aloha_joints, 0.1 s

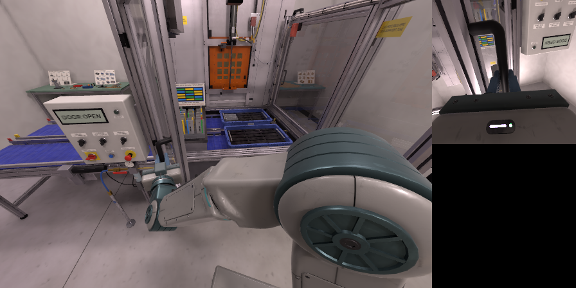R joints -47 11 30 129 48 -65 -33, 337 472 1270, 83 56 1, -56 83 1, 18. Torso joints 587. Base. Head 16 35. Camera 6 173 1615, 78 23 -58, 28 -96 0
[-0.820, 0.195, 0.532, 2.251, 0.845, -1.130, -0.584, 0.16, 0.587, 0.000, 0.000, 0.000, 0.280, 0.619]

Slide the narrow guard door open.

[-0.849, 0.235, 0.549, 2.206, 0.815, -1.118, -0.600, 0.00, 0.587, 0.000, 0.000, 0.000, 0.279, 0.619]
